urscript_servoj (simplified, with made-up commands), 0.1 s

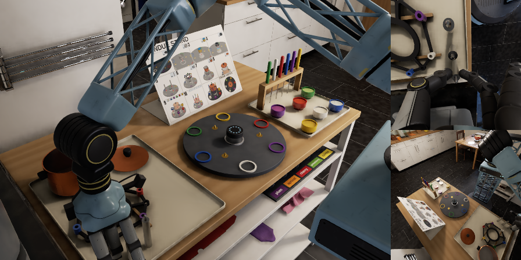R joints 1 63 58 109 -67 52 -73, 519 416 95, -4 2 -100, -97 25 5, 13, tips 0 -20 175, 30 119 162, 0 17 177, -30 122 159. Torso joints 643. Camera 71 637 727, 55 -61 -57, -74 -67 0
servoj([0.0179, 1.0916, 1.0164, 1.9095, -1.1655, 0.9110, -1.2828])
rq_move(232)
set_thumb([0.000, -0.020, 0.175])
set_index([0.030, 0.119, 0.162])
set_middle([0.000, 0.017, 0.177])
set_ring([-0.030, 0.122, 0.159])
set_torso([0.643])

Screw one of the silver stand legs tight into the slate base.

servoj([0.0183, 1.0919, 1.0181, 1.9088, -1.1649, 0.9134, -1.2920])
rq_move(255)
set_thumb([0.000, 0.004, 0.164])
set_index([0.030, 0.116, 0.164])
set_middle([0.000, -0.017, 0.159])
set_ring([-0.030, 0.114, 0.165])
